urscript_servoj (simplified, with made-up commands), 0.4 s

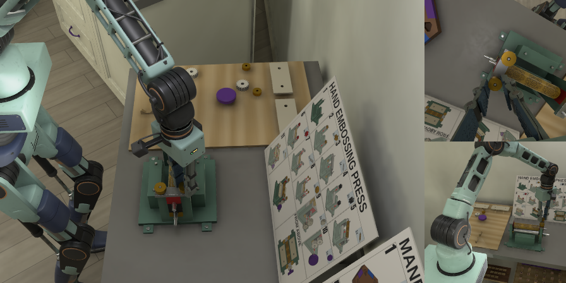R joints 13 42 -32 85 25 60 87, 494 -313 155, 0 0 -100, -66 75 0, 26. Torso joints 418. Base. Camera 575 -966 1046, -1 65 -76, 100 -2 -3
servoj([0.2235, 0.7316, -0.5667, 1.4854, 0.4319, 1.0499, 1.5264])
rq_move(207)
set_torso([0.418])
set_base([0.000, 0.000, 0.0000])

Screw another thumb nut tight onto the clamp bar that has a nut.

servoj([0.0985, 0.7958, -0.7744, 1.4937, 0.5963, 1.0917, 2.3724])
rq_move(229)
set_base([0.000, 0.000, -0.0001])
